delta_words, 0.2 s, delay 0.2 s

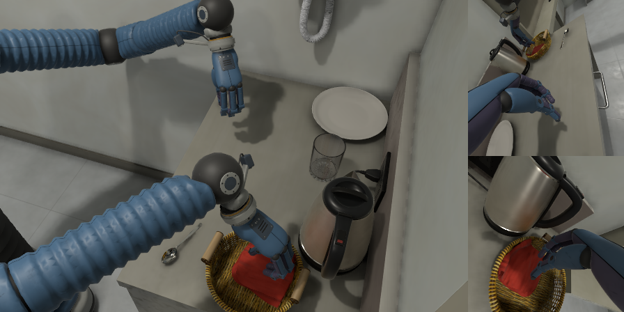R 53 775 381, -4 100 3, 84 5 -53, 30, tips 15 19 144, 23 64 142, 6 64 142, -10 65 137. L -32 753 796, -2 100 5, -32 -5 95, 21, tips 15 -24 145, 23 -59 142, 6 -59 142, -10 -60 137. Camera 1613, 0 77 64, 100 1 0

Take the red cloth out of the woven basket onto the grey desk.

R left 2 down 33 away 2 close 1t500499500i501500500m500500501r500500500 L right 0 open 1t500500500i500500500m500500500r500499500
